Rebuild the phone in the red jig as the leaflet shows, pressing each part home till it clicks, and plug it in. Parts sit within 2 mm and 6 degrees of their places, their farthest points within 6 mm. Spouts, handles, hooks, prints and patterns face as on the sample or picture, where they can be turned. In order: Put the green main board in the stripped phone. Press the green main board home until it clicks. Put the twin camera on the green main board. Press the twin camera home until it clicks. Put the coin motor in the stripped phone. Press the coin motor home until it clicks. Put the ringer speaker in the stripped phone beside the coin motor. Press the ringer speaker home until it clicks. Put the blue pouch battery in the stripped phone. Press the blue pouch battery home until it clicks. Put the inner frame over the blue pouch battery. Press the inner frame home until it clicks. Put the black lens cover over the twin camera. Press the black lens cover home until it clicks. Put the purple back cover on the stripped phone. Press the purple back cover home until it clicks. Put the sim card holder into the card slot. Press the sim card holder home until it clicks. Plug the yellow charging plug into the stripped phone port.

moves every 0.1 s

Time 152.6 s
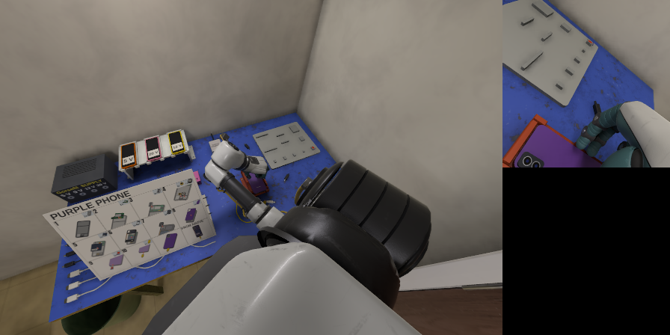C555 R505665355499600500593501537032t515523624i523570626m506570625r490540566l478539560e528630282 E453555

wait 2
Rt500496501i499505501m500496498
Rt500486502i497517502m499483486
Rt500474501i494527501m499474467
Rt501470498i494528497m500480461
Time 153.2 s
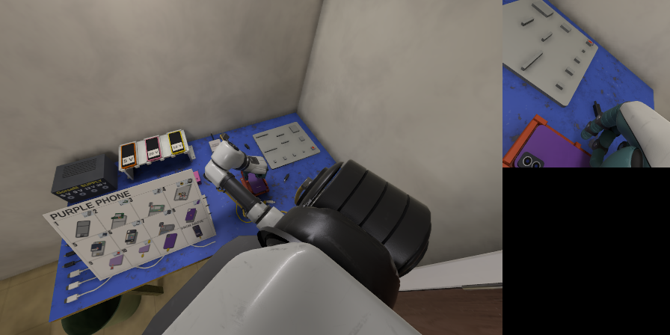C555 R505665355499600500593501537045t514510626i521587628m505553611r490540566l478539560e528630282 E453555

Rt501477497i495519496m501491469
Ri497509497m501498480
hold
Rm500499494
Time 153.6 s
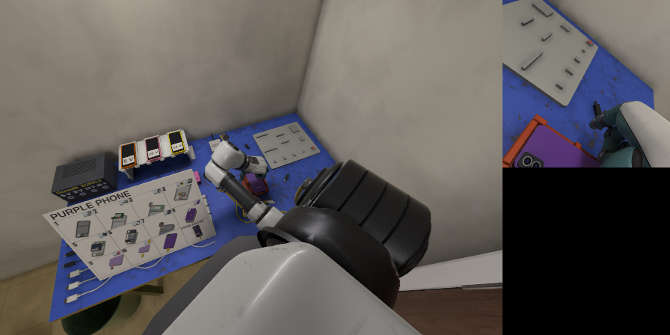C555 R505665355499600500593501537072t515488623i515605624m506544576r490540566l478539560e528630282 E453555

hold
Rt500510502i500495502
R504498502503499499500t500516500i500489501
R511498506505499498500t500516499i500489502
R520499512507498498500t499511494i499487496
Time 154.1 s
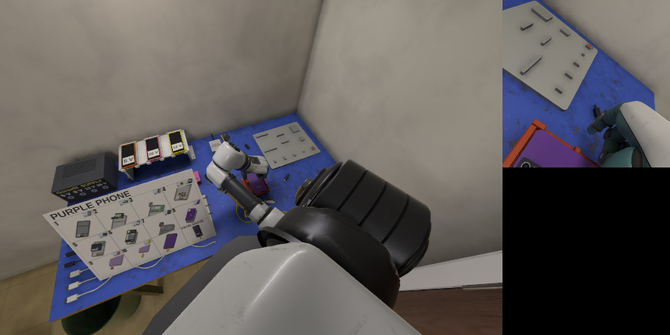C555 R507665357501600503593498538052t516502624i515595625m506543574r490540566l478539560e530630282 E453555

R528499518507498498500t500511488i500488490
R537499523505497499500t500511485i500488485
R543499528502496501500t501511488i501489486
R548499532500495502500t501512493i501490491
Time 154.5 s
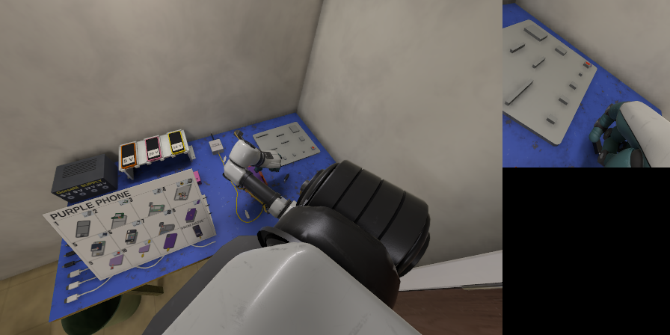C555 R521665366501599510591495541031t516516609i516579611m506543574r490540566l478539560e547627288 E453555

R549498532499496502500t501511497i501490496
R549498532499496502500t501512499i501490499
R548498532500496502500t501507500i501490500
R549498532500496502500i501495500
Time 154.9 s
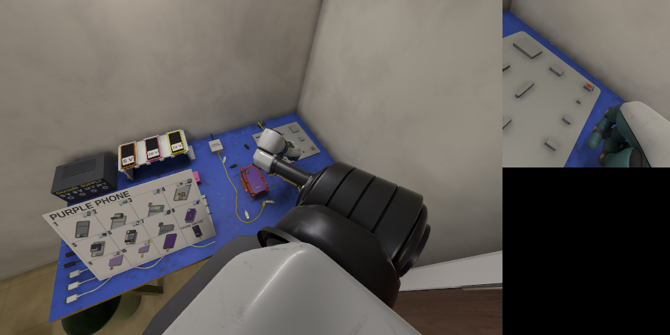C555 R540665379498600509588498547011t517529607i517567608m506543574r490540566l478539560e570612300 E453555

R549498532499496502500t500502500i500496500
R548498533499496501500t500498498i501495498m500500499l501500499
R548499533500496501500t500499500i500498500m500500501l501500500
R547501532500496502500t500501499i500496499m500501500
